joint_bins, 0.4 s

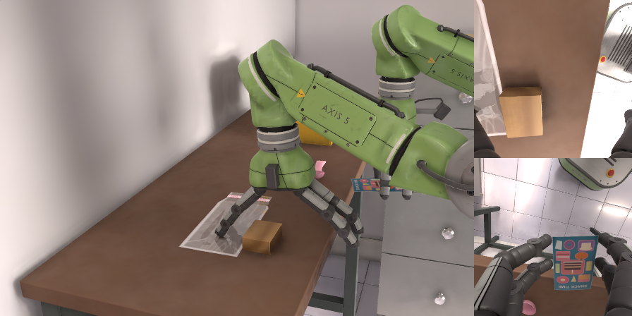R joints -20 -5 65 54 63 -151 -41, 497 -47 811, 0 0 -100, -56 83 0, 58, tips 18 -8 147, 18 66 147, -18 66 147, -18 -8 147. L joints 3 7 49 55 70 -157 85, 535 213 785, -9 -3 -100, -94 -33 10, 126, tips 18 101 127, 18 -105 127, -18 -104 127, -18 100 130. Torso joints 607. Base. Camera 138 773 1175, 62 -70 -35, -76 -65 -3

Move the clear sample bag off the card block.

128 130 121 134 129 126 129 118 128 128 128 128 128 128 128 128 128 128 128 128 128 145 119 112 107 146 61 255 128 128 128 128 129 128 128 129 128 128 128 128 131 128 128 128
